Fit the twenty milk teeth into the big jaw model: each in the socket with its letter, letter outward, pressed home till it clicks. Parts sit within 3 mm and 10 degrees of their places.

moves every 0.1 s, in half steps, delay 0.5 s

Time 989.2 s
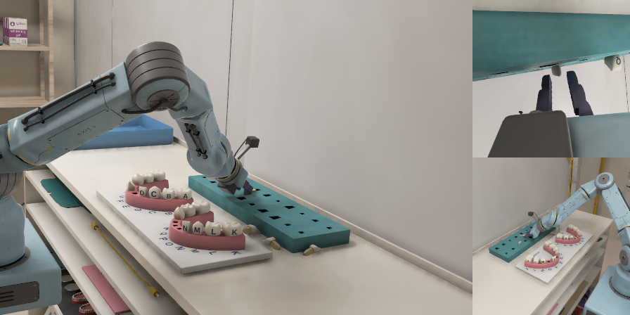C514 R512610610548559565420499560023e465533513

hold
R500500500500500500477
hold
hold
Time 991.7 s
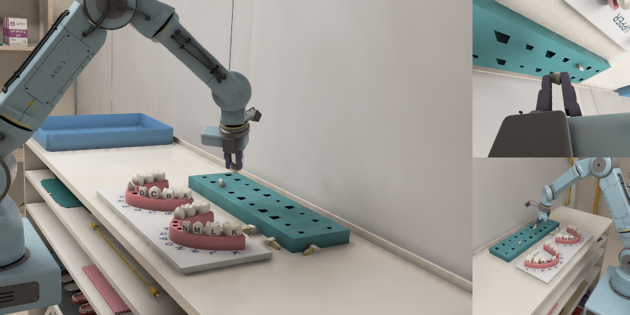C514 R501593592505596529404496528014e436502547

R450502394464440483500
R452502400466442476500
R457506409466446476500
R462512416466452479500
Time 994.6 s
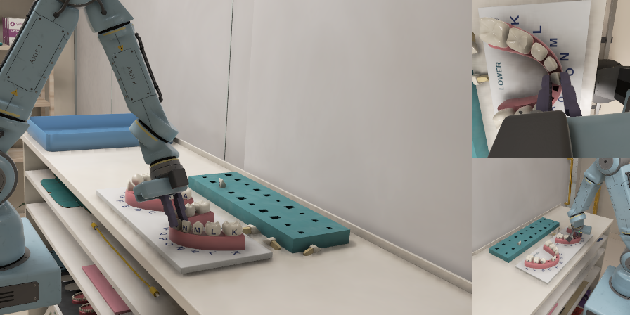C514 R476609539535586462424502435013e420494552

R500500500
R500496500
hold
hold
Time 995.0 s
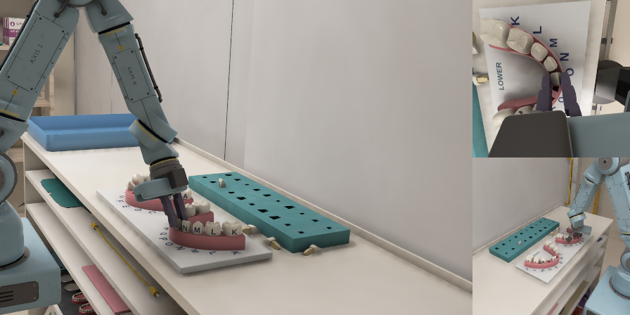C514 R476609539535586462424502435013e420494552

R500496500497500500519
hold
hold
hold
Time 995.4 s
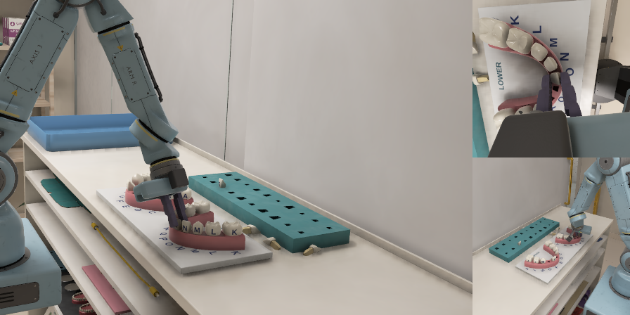C514 R476609539534586463424502435014e419494551

R498498501
R493484508
R492472516501498502500
R502474519501490507500
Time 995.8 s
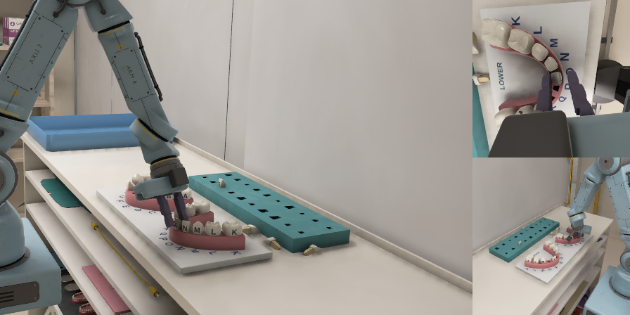C514 R476608539534586462424502435030e419493552

R518486516498480514500
R533496523498468520500e523504477
R541502529500458526500
R545504531499454528500
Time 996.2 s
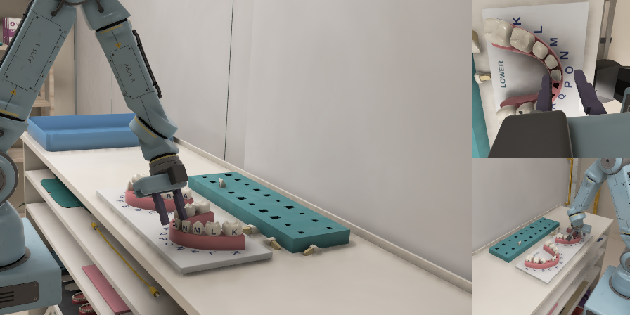C514 R475606540534586462424501435033e418493551

R546502535501450527500
R548502536503446526500
R551502536503442526500
R554504539505440526500
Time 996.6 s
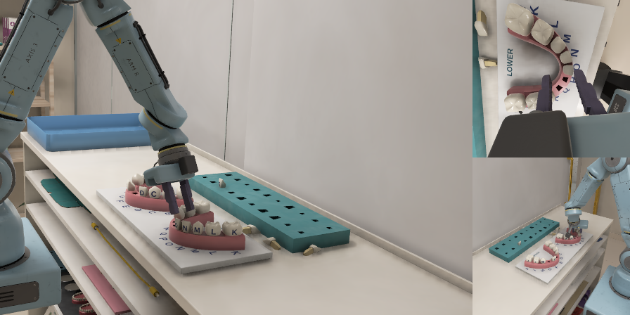C514 R479603545530589467437493422033e417492547

R554504539507436525500
R558506541508432524500
R561510546510428523500
R556518542512432519500e570556463
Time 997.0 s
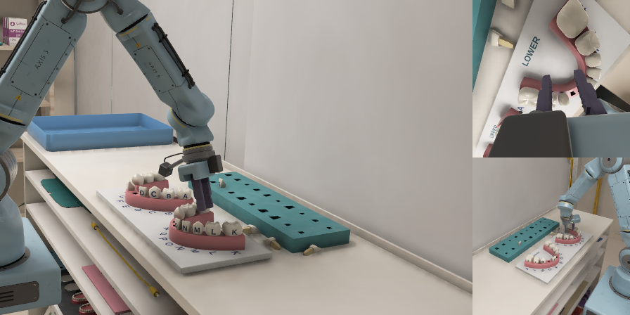C514 R490604552522595478473484405033e426495542

R547528534513442513500
R534532524510460510500
R517530515504478505500
R507524505501492502500
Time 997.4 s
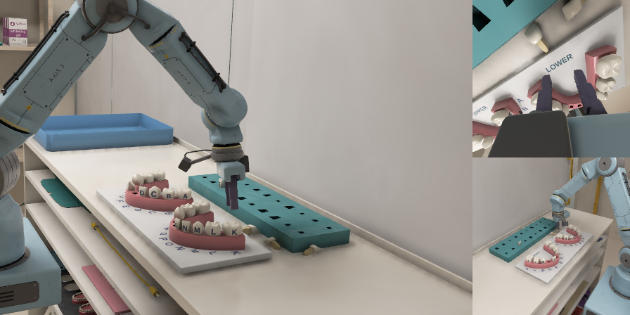C514 R503605563509599493530490405033e443505534

R500512500502498499500
R500504500
hold
hold
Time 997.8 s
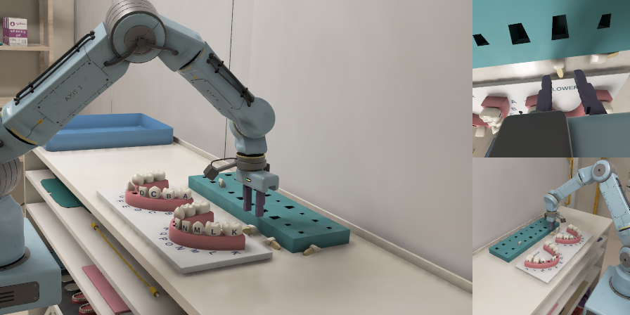C514 R511610568502600502558500418033e452514529

hold
R500516500
R501530502
R501530502
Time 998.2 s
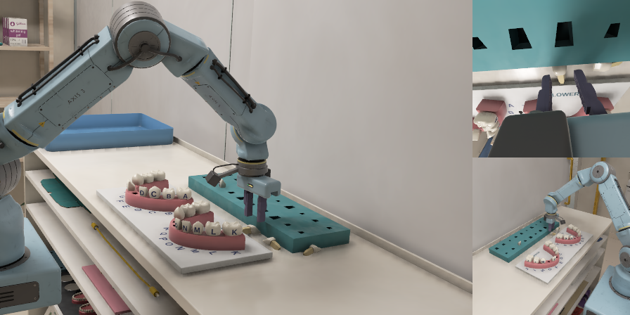C514 R511613569502600502559500419033e454516529

R500524500
R502520499
R502516499
hold
hold
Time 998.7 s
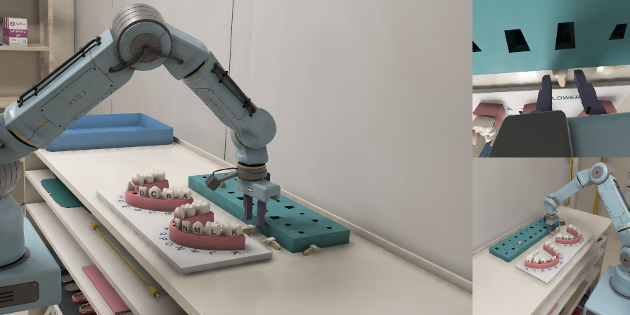C514 R511617569502600502559500419033e456518530

hold
R500500500500500500467
hold
hold
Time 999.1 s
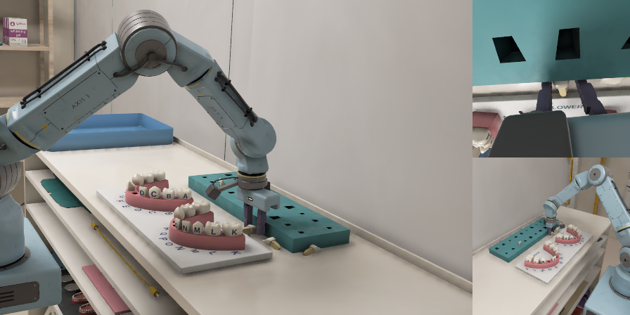C514 R511621569502600502559500419033e457519530

hold
hold
hold
R500494500
R500484500
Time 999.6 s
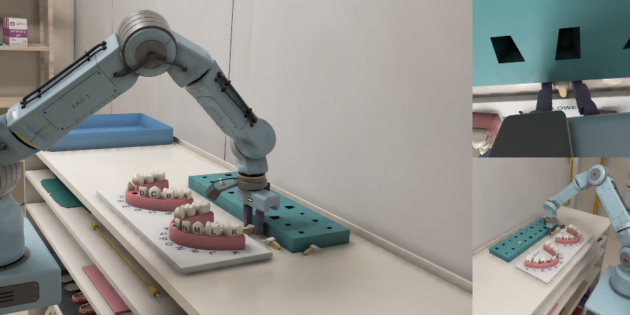C514 R511621569502600502559500419025e457519530

R500470500
R500458500
R500458500
R500464500
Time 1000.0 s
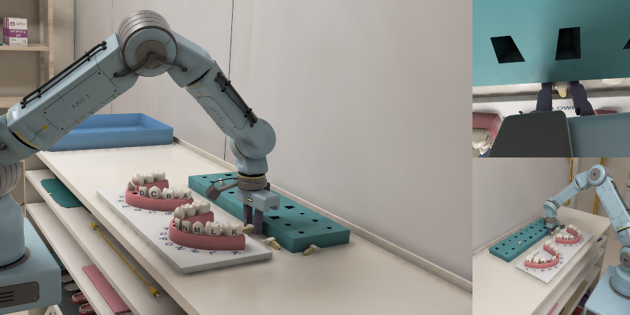C514 R511621569502600502559500419023e457519530

R500478500
hold
R500498500
hold
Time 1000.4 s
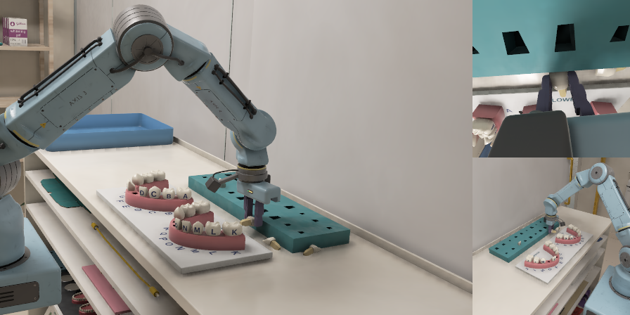C514 R511614569502600502559500419023e454515530

hold
hold
R518496514498514501500
R541494529498528501500
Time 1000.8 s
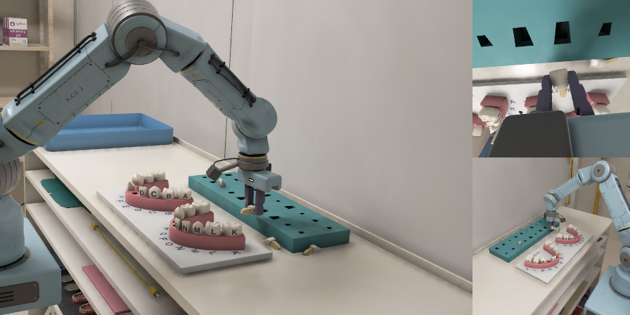C514 R511610569502600502559500419023e453514529

R565496548499544498500e536542546
R579500555499556498500
R576508555499556498500
R563514548499546498500
R541518529500530497500
R521522514502514499500
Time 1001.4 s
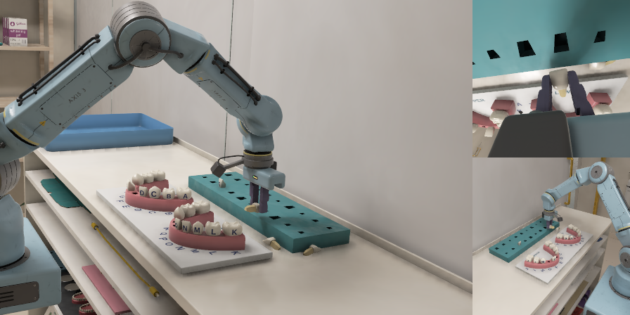C514 R517609573502600501547500412023e457519535

R508516504
R503506500500502500500
R500502500
hold
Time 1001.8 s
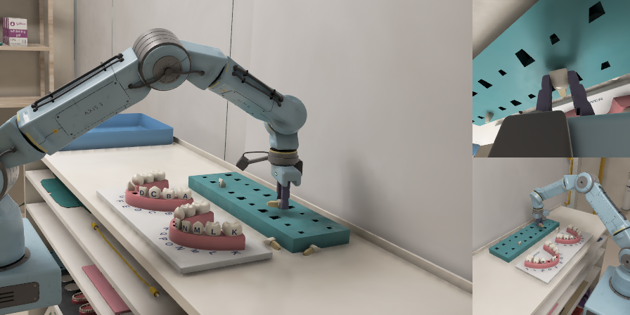C514 R532610584503600499512499401023e464531547

R500502500500498500533
hold
hold
hold
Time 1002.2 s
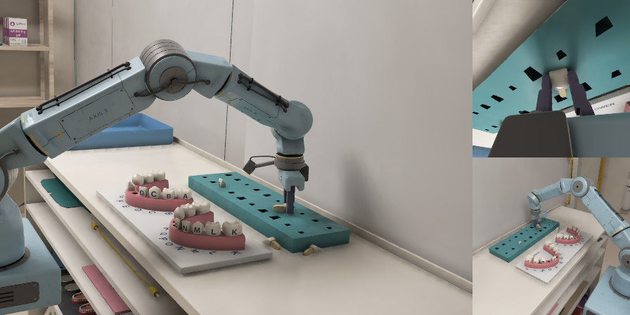C514 R534613585503600499507499400023e465533548

hold
hold
R500496500
R500480503
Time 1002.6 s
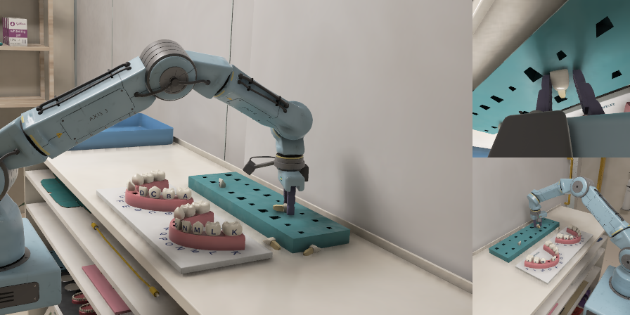C514 R534613585503600499508499400037e465533548

R498464504500502500500
R498464501506510501500
R501472494514522502500
R506484485525540503500
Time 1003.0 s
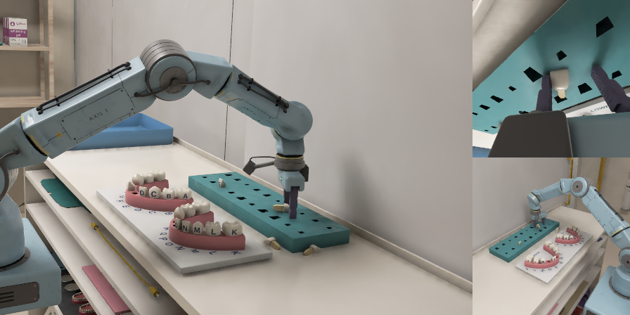C514 R534613585503600499508499400057e465533548

R505492481535554506500
R506498478540562512500
R506496478541564516500
R506496478542562521500e505504428
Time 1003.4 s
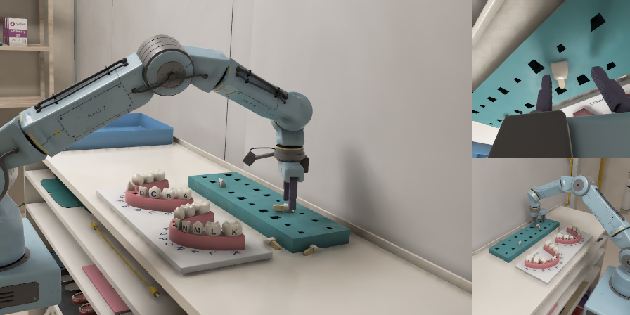C514 R533607585503600501505500400057e464530547

R504498476543558525500
R506498475542558531500
R506498478540556535500
R506496478540552538500
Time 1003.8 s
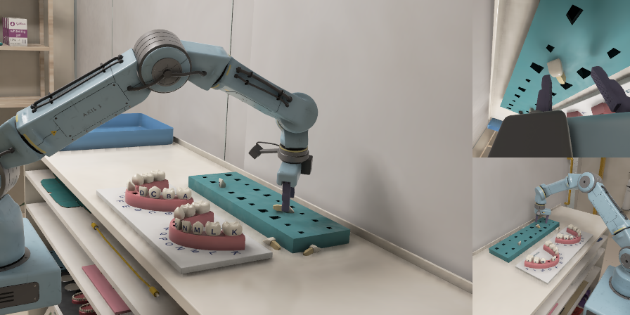C514 R534605582502597522468522408057e464528537

R506496475540550542500
R506498478540546545500
R503500485537540544500
R503510495531532537500
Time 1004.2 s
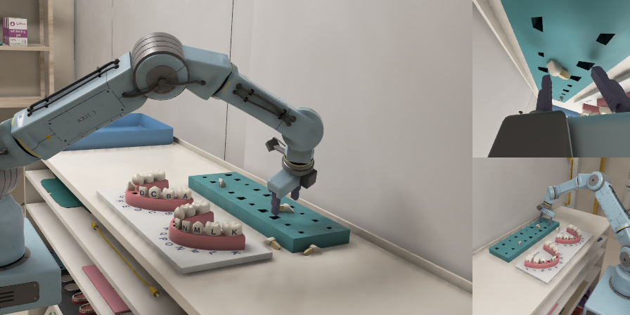C514 R536604576501585553423535446057e465530520

R504516505522522528500
R503520513512510516500
R501518517
R500512513
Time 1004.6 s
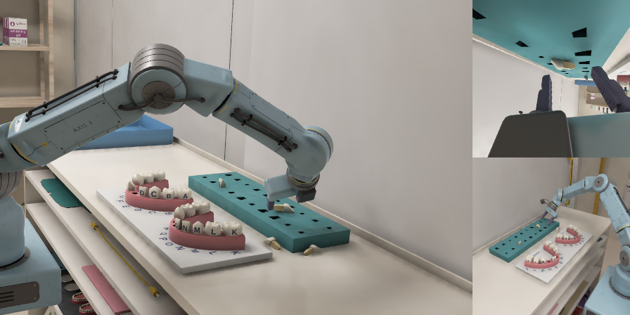C514 R537603572501569572403519482057e466534512

hold
hold
hold
hold
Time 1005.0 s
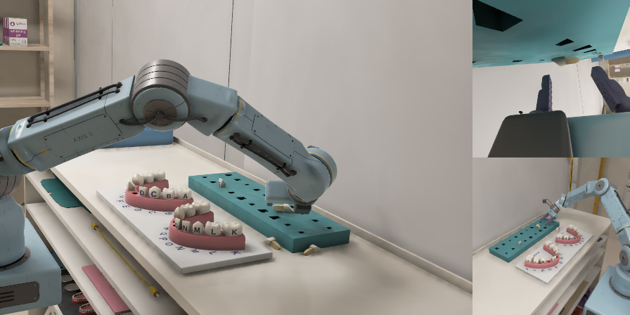C514 R538606573501556583400499502057e468541508

R498502501500508500500
R497504505500514500500
R497508512500514500500e493492491
R500512516500510500500
R501514517
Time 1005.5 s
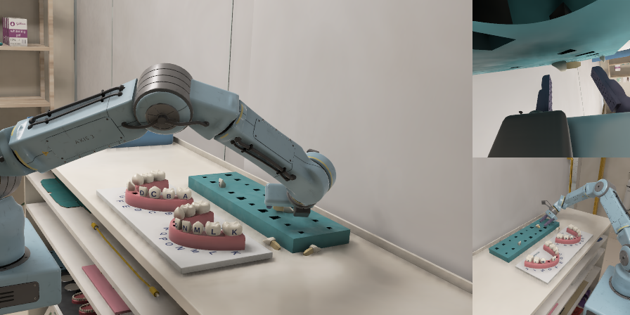C514 R537607574501556583400499501057e468541508

R502512519
R501510517
R499508511
R498504507
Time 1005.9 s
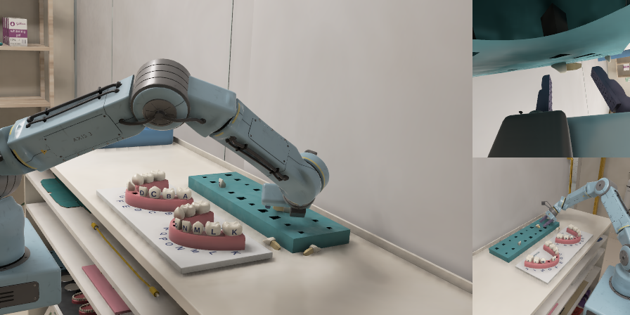C514 R537609576508556583401499510057e467540507

R500502503
hold
hold
R500500500500500500460
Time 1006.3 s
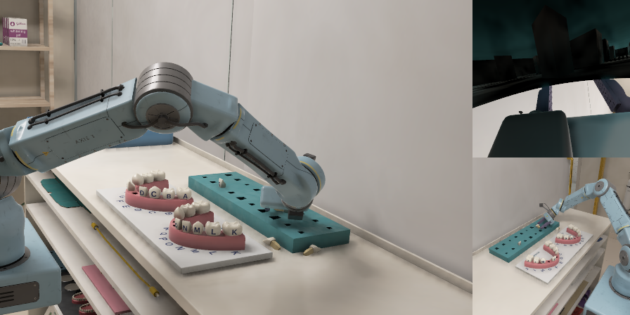C514 R537611579508556583401499511057e468541508

R500500500500500500460
R500500500500500500460
R500500500500500500490
R500500500500500500490
R500500500500500500490
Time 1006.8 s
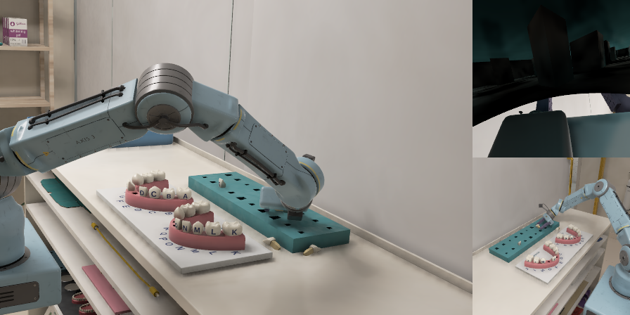C514 R537612580509556583401499511057e469541509

R500494500
R500482500
R500472500
R500470500
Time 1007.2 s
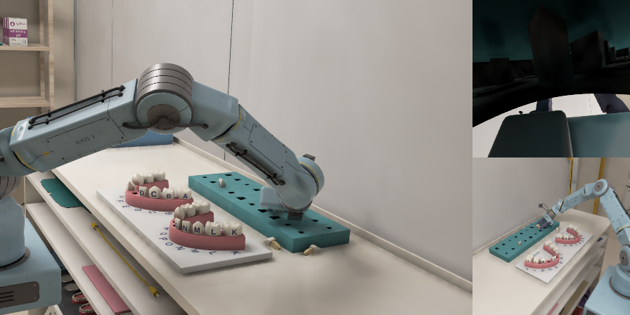C514 R537612580509556583401499511049e469541509

R500478500
R500490500
hold
hold
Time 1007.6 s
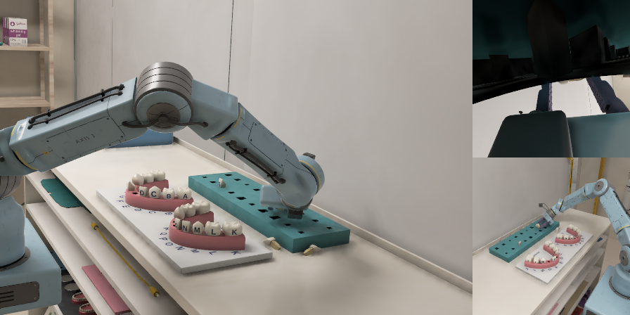C514 R537609580508556583401499511048e468539509

hold
hold
R500484500497492487500
R499470498492482471500
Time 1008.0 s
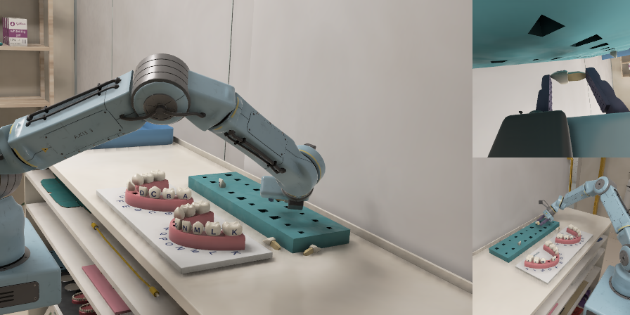C514 R537605580509556583401499511048e467537510

R495472497487468447500
R492486493482456428500
R493494491477448419500
R494498492476444417500
R495500494473442417500
R494502492472440418500
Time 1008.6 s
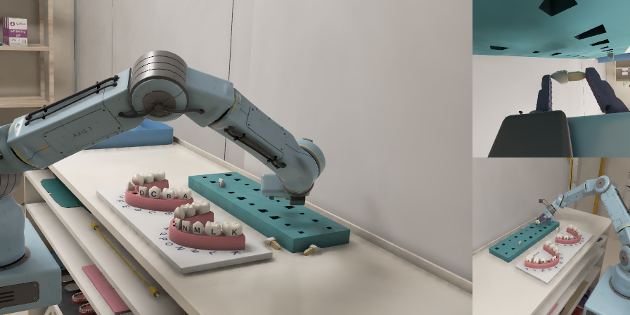C514 R537601580510557581401515501048e465534508

R492500493471440421500e491504472
R494502492470440422500
R494502492469438425500
R492502493466436425500
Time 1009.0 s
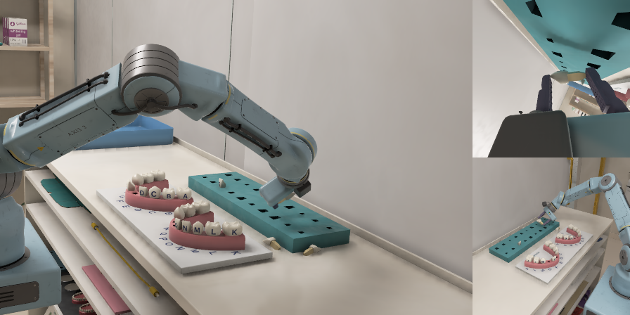C514 R535600579514562577427559466048e463534504

R494508492466436427500
R492512493467438432500
R493522495470448442500
R496526495475460456500
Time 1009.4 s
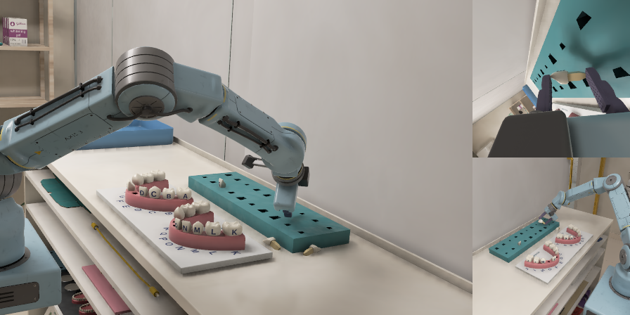C514 R534601577521568570503571430048e461534498

R498528497485474474500
R499526498494488489500
R499516498
hold
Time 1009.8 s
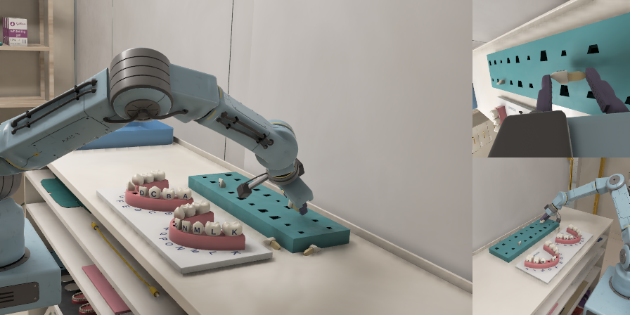C514 R532603575527572564567534434048e460535495

hold
R500502500500500500510
hold
hold
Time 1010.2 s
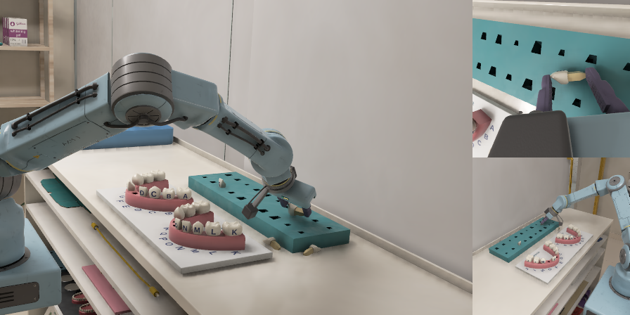C514 R532608575529573562581516444048e461537494

hold
R496492495
R489480486
R488474484496498501500
